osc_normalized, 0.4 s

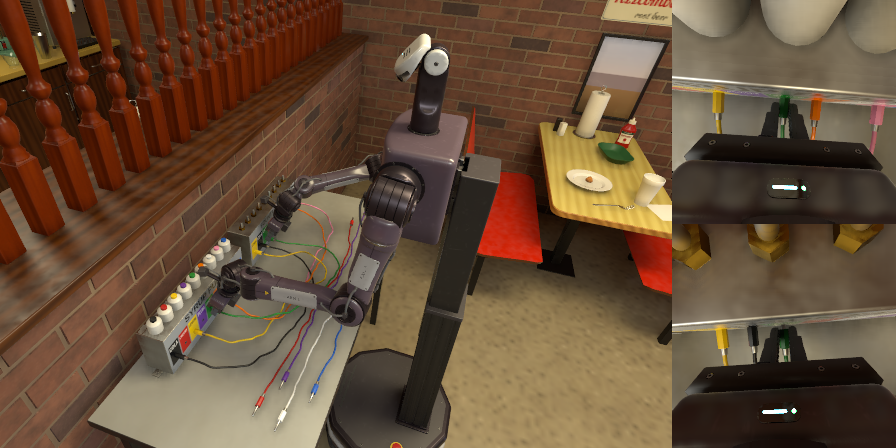R 586 -133 845, 43 1 -90, 3 -100 0, 13. L 573 264 843, 42 1 -91, 3 -100 0, 13. Base. Camera -49 1010 1878, 24 -76 -60, -94 -34 5

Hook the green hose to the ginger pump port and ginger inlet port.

[-0.176, -0.008, -0.028, 0.000, -0.006, 0.000, 0.56, -0.007, 0.000, 0.002, 0.000, 0.000, 0.000, 1.00, -0.002, 0.000, 0.000]
